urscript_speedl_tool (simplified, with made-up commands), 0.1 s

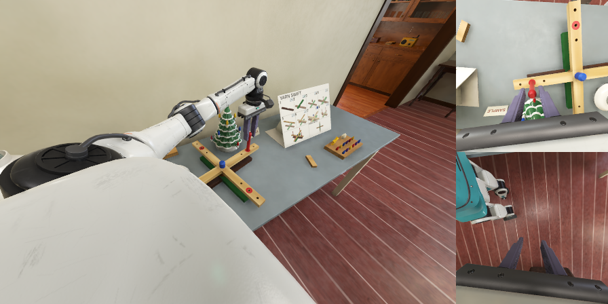R 366 241 -175, 0 100 0, 97 0 26, 47. L 102 439 582, 0 100 0, -76 0 -65, 36. Base. Head 52 43. Camera 605, 0 68 73, 100 0 0

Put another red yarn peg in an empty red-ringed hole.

right: speedl(in_tool([0.000, 0.000, 0.000, 0.00, 0.00, 0.00]), a=5)
right: rq_move(161)
left: speedl(in_tool([-0.009, 0.011, -0.183, 0.00, 0.00, 0.00]), a=5)
left: rq_move(184)
set_base([0.000, 0.000, 0.00])
set_head([0.00, 0.00])
